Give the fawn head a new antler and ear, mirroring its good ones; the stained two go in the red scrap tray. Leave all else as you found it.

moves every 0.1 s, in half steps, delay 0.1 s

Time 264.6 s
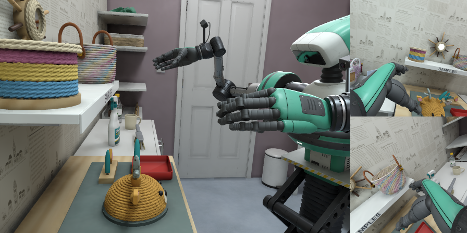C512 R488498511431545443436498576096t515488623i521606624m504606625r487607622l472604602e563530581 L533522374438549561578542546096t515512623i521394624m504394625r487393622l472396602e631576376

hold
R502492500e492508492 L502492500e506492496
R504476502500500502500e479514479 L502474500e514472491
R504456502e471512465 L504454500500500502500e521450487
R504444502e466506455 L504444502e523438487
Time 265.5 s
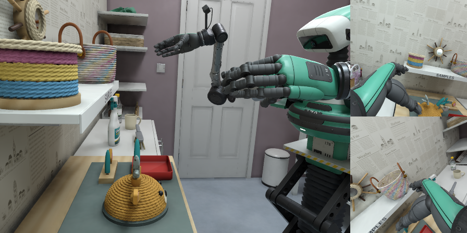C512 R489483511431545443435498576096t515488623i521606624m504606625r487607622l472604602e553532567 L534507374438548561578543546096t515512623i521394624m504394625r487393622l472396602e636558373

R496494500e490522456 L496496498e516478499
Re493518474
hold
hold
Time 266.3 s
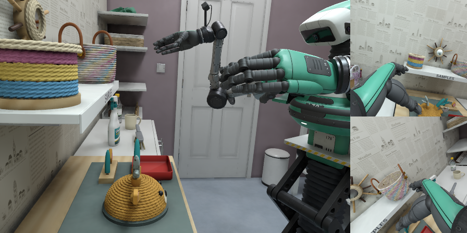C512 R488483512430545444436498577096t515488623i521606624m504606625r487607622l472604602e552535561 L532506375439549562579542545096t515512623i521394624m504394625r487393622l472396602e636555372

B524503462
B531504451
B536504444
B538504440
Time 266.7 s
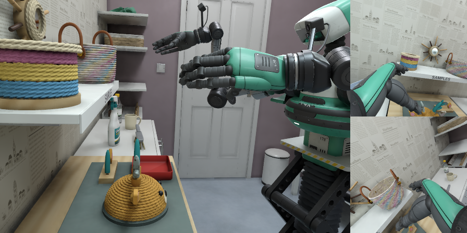C512 R483483525424545453447498585096t515488623i521606624m504606625r487607622l472604602e553535565 L509507383447549569584542534096t515512623i521394624m504394625r487393622l472396602e613555367

B538504440
B535504444
B531503451
B524502462
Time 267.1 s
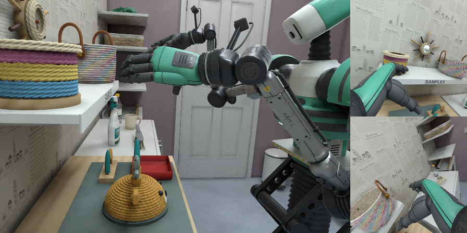C512 R480483540418545465459498591096t515488623i521606624m504606625r487607622l472604602e555535570 L485507396458549576588542522096t515512623i521394624m504394625r487393622l472396602e589555365

B516502475
B507501489
hold
hold
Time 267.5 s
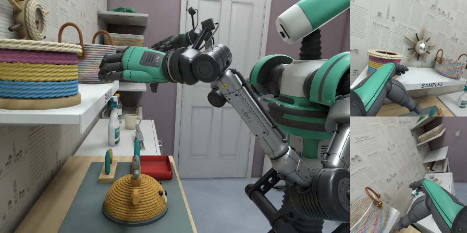C512 R479483547416545470465498594096t515488623i521606624m504606625r487607622l472604602e557535573 L476507403463549579589542516096t515512623i521394624m504394625r487393622l472396602e574555366

hold
hold
hold
hold
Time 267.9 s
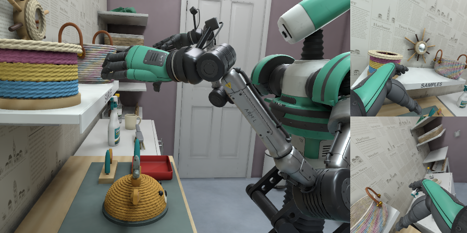C512 R480483547416545470465498594096t515488623i521606624m504606625r487607622l472604602e557535572 L476507403462549579589542516096t515512623i521394624m504394625r487393622l472396602e575555366

hold
hold
E509501
E532503
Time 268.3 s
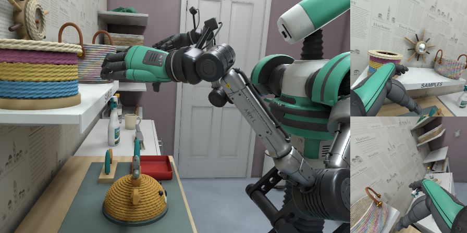C512 R480483547416545470465498594096t515488623i521606624m504606625r487607622l472604602e557535572 L476506403462549579589542516096t515512623i521394624m504394625r487393622l472396602e575555366

E562506
E586507
E590508
E570506
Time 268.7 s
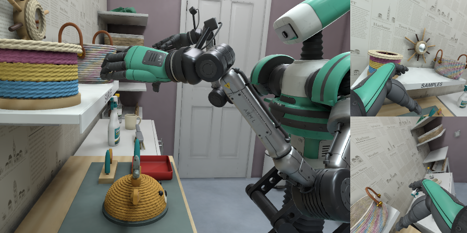C512 R480483547416545470465498594096t515488623i521606624m504606625r487607622l472604602e557535572 L476506403462549579589542516096t515512623i521394624m504394625r487393622l472396602e575555366

hold
hold
hold
hold
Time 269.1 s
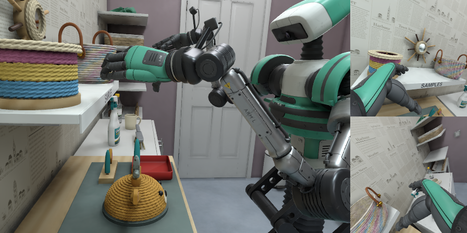C512 R480483547416545470465498594096t515488623i521606624m504606625r487607622l472604602e557535572 L476506403462549579589542516096t515512623i521394624m504394625r487393622l472396602e575555366

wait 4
Li501500500r500511501l500502501
Li502500500m501500500r500542494l502524507
Li502500500m502500500r502563467l506554496
Lr503549448l507560468
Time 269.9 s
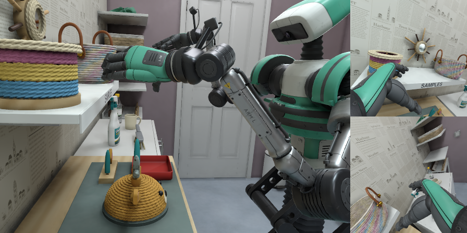C512 R480483547416545470465498594096t515488623i521606624m504606625r487607622l472604602e557535572 L476506403462549579589542516096t515512623i523395624m505394625r487424619l473412608e575555366

Lr502522458l505537455
Ll501510466
Ll500500486
Lr500500498l500498495
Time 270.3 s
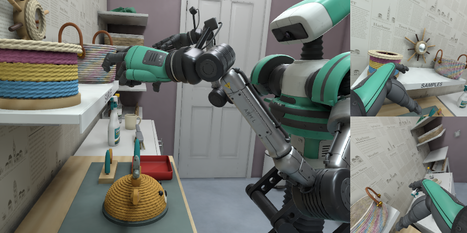C512 R480483547416545470465498594096t515488623i521606624m504606625r487607622l472604602e557535572 L476506403462549579589542516096t515512623i523394624m506394625r490461571l479462566e575555366

Lr500500498l500499497
Ri501500500r500489501l500498501 Lr500500498l501500498
Ri502500500m501500500r500458494l502476507 Lr500500498
Ri502500500m502500500r502437467l506446496 Ll500500499
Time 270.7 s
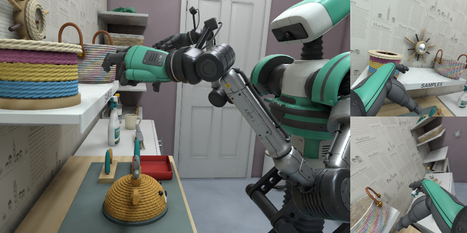C512 R480483547416545470465498594096t515488623i522605624m504606625r487599622l472602604e557535572 L476506403462549579589542516096t515512623i523394624m506394625r490461568l479461560e575555366

Rm502500500r503451448l507440468
Rl505463455 Lr500499499
Rl501490466
Rl500500486 Lr500499499
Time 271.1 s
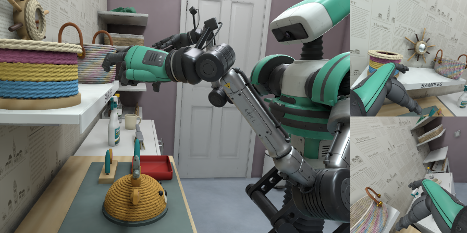C512 R480483547416545470465498594096t515488623i523606624m506606625r490540572l479538570e557535572 L476506403462549579589542516096t515512623i523394624m506394625r490460567l478461559e575555366

Ri500498501r500500495l500501494 Li500502501
R500512488502494498500t500506501i500491501m500494500 L500506502496498499500t500494501i500509501m500506500
R496530471504486497500t500511501i500486501m500488500 L502516502490496497500t500489501i500514501m500512500
R492550451507478495500t500512501i501488500m500488500 L501522504487496494500t500488501i501512500m500512500
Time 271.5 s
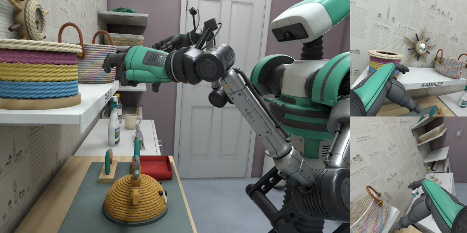C512 R479486544418547467461497592089t515494624i523596626m506600625r490540566l479539560e557537572 L476508403462552577589542516089t515506624i523404626m506400625r490460566l478461559e575555366

R490564436509470493500t500513500i501490500m500488500 L501524504487494494500t500487500i501510500m500512500
R489574426511466493500t500512500i500489500m500488500 L501528506483494494500t500488500i500511500m500512500
R489578424511464493500t500513500i500489500m500488500 L501536508479492493500t500487500i500511500m500512500
R489578424511464491500t500512500i500489500m500488500e523534493 L501540508477492493500t500488500i500511500m500512500
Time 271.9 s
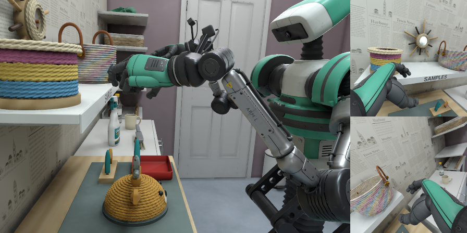C512 R478498532427552455444493583062t515508624i524583626m506586625r490540566l479539560e560543570 L476514404461561570590540515062t515492624i524417626m506414625r490460566l478461559e576555364

R489576424511464491500t500511500i500488500m500488500 L503542508475490491500t500489500i500510500m500512500
R489576424511466493500t500510500i500494500m500488500 L503542508475490491500t500491500i500506500m500505500
R489578424511466493500t500508500i500494500m500495500 L503542508475492491500t500498500i500504500m501505500
R487576424511464491500t500503500m500496500 L501542508475492491500t500497500
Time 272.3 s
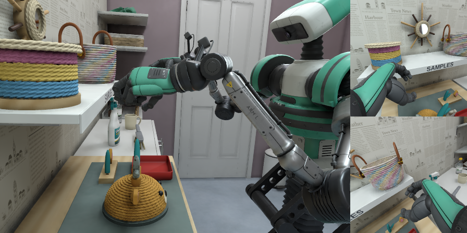C512 R476517514445561442423491563033t515522624i524571626m506571625r490540566l479539560e565551568 L477524406461575554592537515037t515479624i524428626m506426625r490460566l478461559e578554362

R487576424511464491500t500499500i500498500m500499500 L501540510475490493500i500503499r500500499
R487576424511466491500t500504499i500497499m500496499r500501499l500500499 L501542510475490493500t500492499i499504499m500504499r500500497l501500498
R487576426511466493500t500502500i500500499m500499500r500501500 L501544510475492491500t500499500i500499500m499500500r500500499l501500500
R487576424511464493500i500501500 L501542510477492491500m500499500r500500501
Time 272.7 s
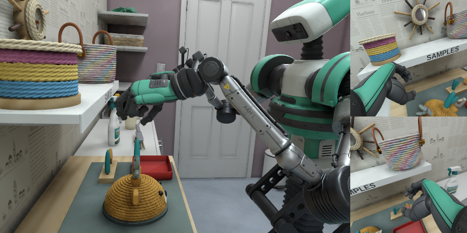C512 R474533498464568436409491541027t515525624i524567625m506568625r490540566l478539559e564555564 L477533407463585537593534514029t515475624i523431625m506430625r490460565l479461558e578553362

R487578424511464493500 L501542508477490491500
R486576424511466491500l501500501 L501542510477490491500l500500501
R486576424513466492500 L501544510477492493500t500501500
R486576424511466493500 L500544512477494493500
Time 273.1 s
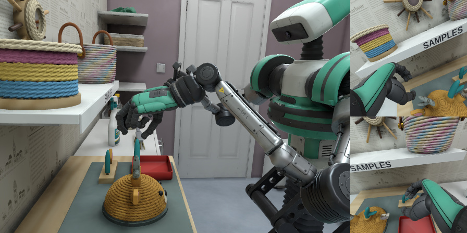C512 R472549482485575436402494517029t515525624i524569625m506568625r490541566l479539560e560557558 L477542408466592520594531515033t515477624i524429625m507428625r490460566l479461560e576553363

R486576424511466493500 L500546512479492493500
R487576424511468493500r500499500 L500540512485494494500
R487574426511470493500 L499532510
R492566438507478495500 L499526506496500498500
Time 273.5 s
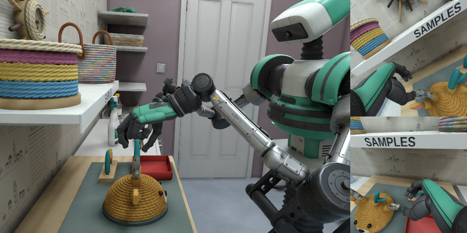C512 R471565466504580440400499493029t515525624i524569625m506568625r490540566l479539560e554558549 L477551410469595509594529515034t515478624i524429625m507428625r490460566l479461560e575554365

R498552453504488499500 L499524506
R501534474 L501518506498498500500
R501516490
hold
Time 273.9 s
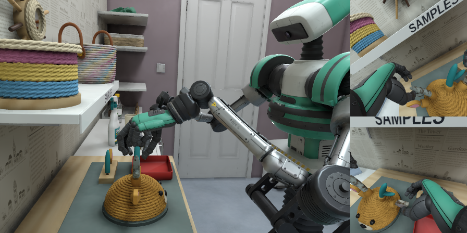C512 R471573459508581442401500487029t515525624i524569625m506568625r490540566l479539560e553560544 L477554411470595507594529516034t515478624i524429625m507428625r490460566l479461560e576555366

hold
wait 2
R500498500
R500496500 L500498500
hold
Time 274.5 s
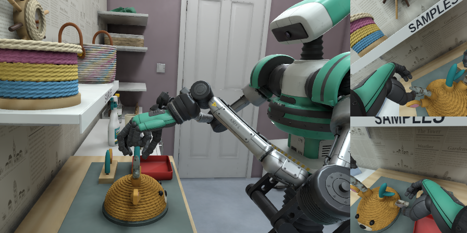C512 R470573459507581442401500488029t515525624i524569625m506568625r490540566l479539560e553560544 L477554411470595507594529516034t515478624i524429625m507428625r490460566l479461560e576555366

hold
hold
R497508494500500498500 L499518506500502500500t500497500i500503500m500503500
R494520487t500503500i500497500m500497500 L499534510502504500500t500495500i500505500m500505500
R495528479502498498500t500505500i500495500m500495500 L499538510t500495500i500505500
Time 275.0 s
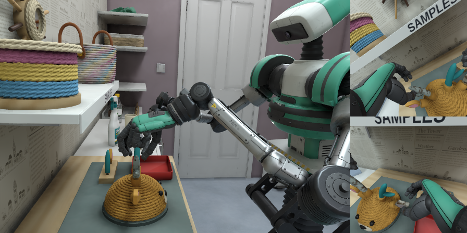C512 R470574459508581442401501487029t515525624i524569625m506568625r490540566l479539560e553560544 L477556412470595507595529515031t515476624i524430625m507430625r490460566l479461560e576556366

R501532478t500505500i500495500m500495500e497504490 L499528508t500496500i500505500m500505500
R503526480500500500500t500505500i500495500m500495500 L499516506t500496500i500505500m500505500
R502520488t500504500i500495500m500495500 L501508504t500496500i500505500m500505500
R501512492t500504500i500495500m500495500 L502502502t500496500i500505500m500505500
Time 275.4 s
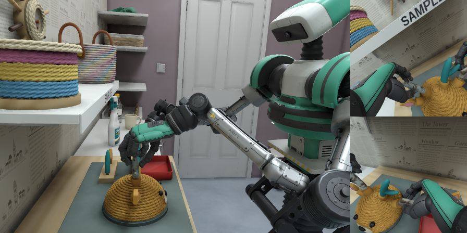C512 R470580454509581442401501487015t515531625i524562626m506561626r490540566l479539560e552561541 L477562413470595509595529514017t515470624i524438625m507437625r490460566l479461560e578558366

R501508496t500499500i500494500m500495500 Lt500496500i500505500m500505500
Ri500494500m500495500 Lt500501500i500505500m500503500
Ri500494500m500497500 Lt500501500i500506500m499500500
Ri500494500m500501500 Li500506500
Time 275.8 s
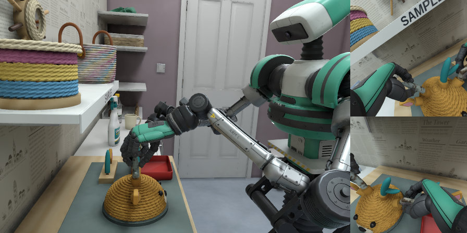C512 R470581454509581443401501487010t515530625i524556626m506556626r490540566l479539560e552561541 L477562413470595509595529514013t515470625i524443626m507440626r490460566l479461560e578558367

Rt500506499i499499499m500499499r500500499l500500499 Lt500496499i500501499m500502499
Rt501511497i499498498m500496498r500501498l500500498 Lt501491498i499502499m500504499r500500498l500500499
Rt501515496i498496497m500494497r500500497l500500497 Lm500504499r500500497l500500497
Rt501512497r500500497 Lt501492498i499503499r500500497l501500497
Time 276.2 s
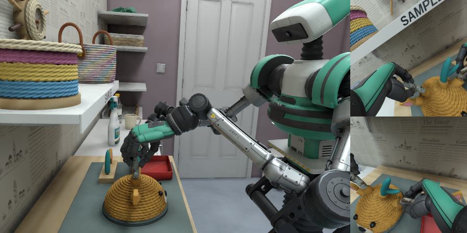C512 R470581454509581443401501487007t515533624i524555625m506555625r490540564l479539558e552561541 L477562413470595509595529514011t515468624i524444626m506441626r490460565l479461558e578558367

Ri499494498m500494498r500500497l501500497 L500498500t501492498i499505498m500504498r500500497
R499494508r500500497 L500490498r500500497l501499498
R500488516r500500497l501501498 L501480494t501491498m500505498r500500497l500500498
R499482526r500500497l500500498 L501470490r500500497l500500498
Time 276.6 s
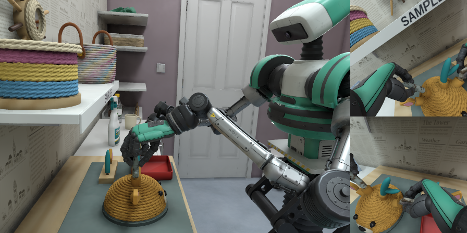C512 R470580455508581443401501487006t515533624i524555625m507555625r491540561l479539555e552561542 L477560413470595509595529514009t515468624i524445625m506442625r490460561l479460555e578558366

R498478530 L502464488m500504499r500500497l500500498
R496474534r499501497l500500498 L502458486
R497476540500502500500 L507458493r500499498l500499498
R512496564496514499500 L531472528508500499500
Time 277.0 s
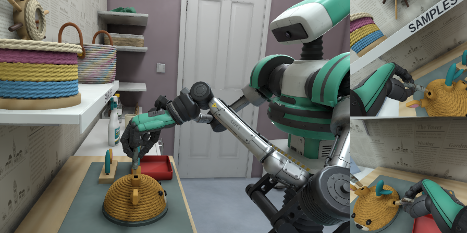C512 R469575462508581442401501488006t515533624i524554625m507555625r490541558l479540553e553559546 L478553411470595509595529514008t515467624i524445625m507442625r490460558l479460553e576555365

R529518590492526499500m499494497r500501499l500501499 L556488568516500500500
R538532600490530501500 L569502593522500501500r500499499l500499499e513530522
R535538591490526501500 L564508601526500499500e512532530
R522548567494518499500r500501499l500501499 L547520603528500500500r500499499
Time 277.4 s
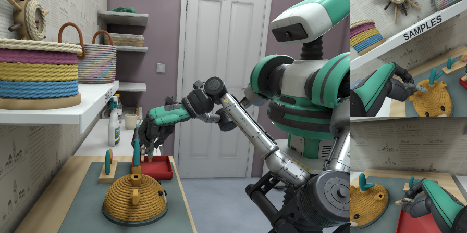C512 R475580481496578437400500506006t515533624i524554625m506555625r490541557l478541552e568562559 L490552427469593522595527518008t515467624i524445625m507443625r490459557l478459552e578560369

R511552542498510500500 L531532605530500500500r499499499
R504538519 L519544605532502500500
L512544598532502500500
L508530564520500499500
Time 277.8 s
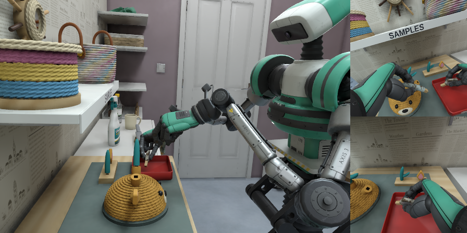C512 R476588486493577437401500511006t515533624i524554625m506555625r490542556l478541551e574562562 L495559449470586542595522523008t515467624i524445625m507443625r490458556l478458551e581569380

L505510527508500499500
hold
hold
hold
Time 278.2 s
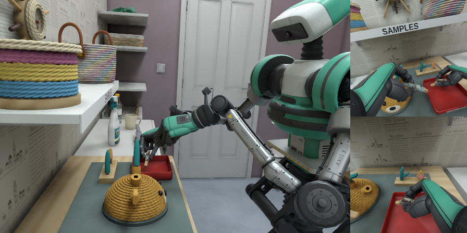C512 R476588486493577437401500511006t515533624i524554625m506555625r490542556l478541551e574562562 L495560453470584545595521524008t515467624i524445625m507443625r490458556l478458551e582570382

hold
R500520502
R500540502
R502546502
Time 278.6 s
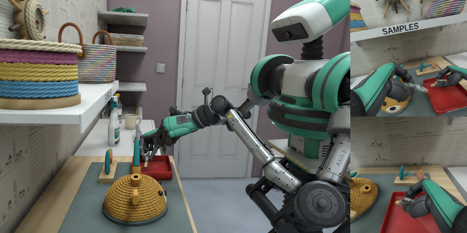C512 R476592486494577437401500511006t515533624i524554625m506555625r490542556l478541551e574563562 L495560453470584545595521524008t515467624i524445625m507443625r490458556l478458551e582570382

R500534500498500500500t501508498i499496499m500496498r500501500
R500522500t500503499i500499499m500498499
R500512500t500499500i500501500m500501500r500499500
Rt500499500i500501500m500501500r500499500
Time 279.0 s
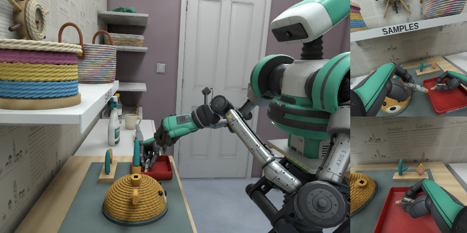C512 R476597486494577436401501510009t515531625i524555625m507555625r490542556l478541551e575564561 L495560453470584545595521524008t515467624i524445625m507443625r490458556l478458551e582570382

Rt500499500i500502500m500502500
Rt500498500i500503500m500502500
Rt500495500i500507500m500507500r500500501l500499501
Ri500508500m500508500r500498503l501497503
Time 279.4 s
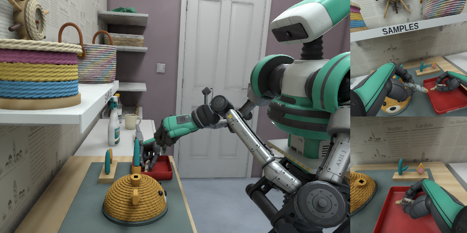C512 R476597486494577436401501510015t515529625i524559625m507559625r490542556l478541551e575564561 L495560453470584545595521524008t515467624i524445625m507443625r490458556l478458551e582570382

Rt500498500r500499506l501498505
Rt500501500r500499504
Rt500502500r500500503l500500502
R500498502r500500502l500501503
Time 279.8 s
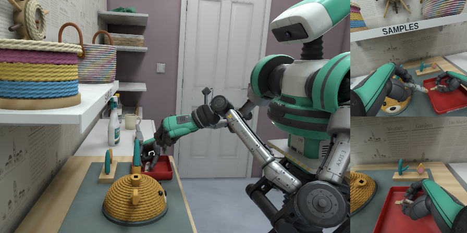C512 R476597486494577436401501510022t515527625i524565625m507565625r490540562l479539556e575564561 L495560453470584545595521524008t515467624i524445625m507443625r490458556l478458551e582570382

R502494502
R501484504r500500502l500500503
R501476508502498500500t500498500i499502500m500502500r500500502
R500464512510498501500t500497500i499504500m500504500r500500502
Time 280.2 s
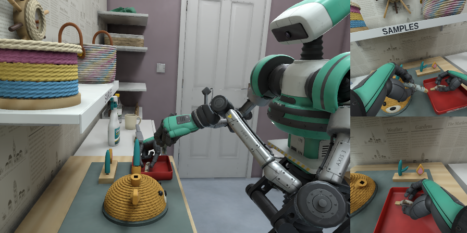C512 R476594487494577437401501510022t515528625i524566625m507566625r490540564l478539559e575563562 L495560453470584545595521524008t515467624i524445625m507443625r490458556l478458551e582570382

R498456512518496500500t500497500r500500502 L500500502
R487452510528494500500i500502500 L497506512502502502500
R469456506534492500500 L495512526506504503500
R455464502538492501500 L491520539508504503500
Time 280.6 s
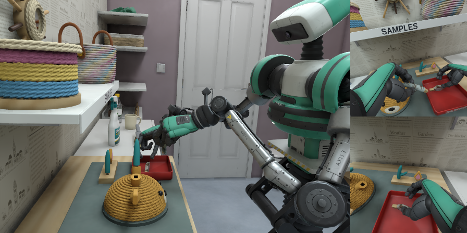C512 R473586490496587451400499506029t515525625i523569625m507569625r491540566l478539559e568559562 L495561455470583547595521523008t515467624i524445625m507443625r490458556l478458551e582571383

R450472500538492501500 L490522549509506505500
R446476497538492501500 L489524555509508505500e499508522
R446478495538492501500 L489524555509508505500e497506522
R444480495540492501500 L489524555509506505500
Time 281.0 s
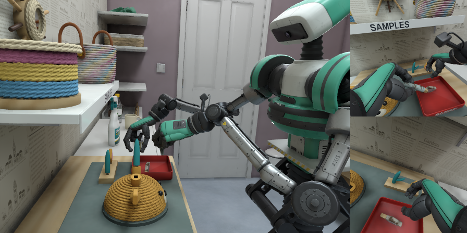C512 R463581491498597475400498500029t515525625i523569625m507569625r490540566l478539559e554554555 L492566466470579553595523520008t515467624i524445625m507443625r490458556l478458551e582573388

R444480495540492501500 L489524555509506505500
R444482495538494501500 L489524555509506505500
R444486495538494503500 L489524555509508505500
R444492493538492503500 L489524553509508505500e487496510
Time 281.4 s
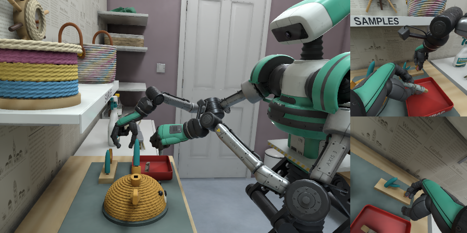C512 R453578490499600499400499495029t515525625i523569625m507569625r490540566l478539559e544549546 L490570476470575559595525517008t515467624i524445625m507443625r490458556l478458551e582574393

R445500491538492501500 L489526551509508505500t501490497m499504498r500499500e481492504
R445514491536492501500 L488532547509506505500t501489497m499505498e489496511
R448528495532494502500 L490536543509504505500i499505499
R467538504522496503500 L494538528t501488496i499505498m500505498
